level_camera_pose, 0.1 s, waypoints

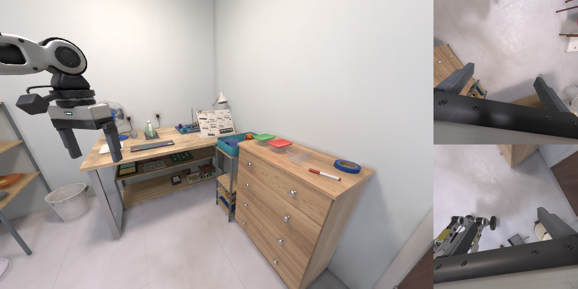R 450 202 162, -2 98 20, 100 0 9, 110. L -301 160 324, 0 100 0, -99 0 17, 110. Base. Head 10 22. Camera 532, 0 38 93, 100 0 0
R612550290498598520600500509110 L425540331500600500401500517110 B500500500 E500500

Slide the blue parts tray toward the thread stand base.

R612550291498598521599500510110 B531500509
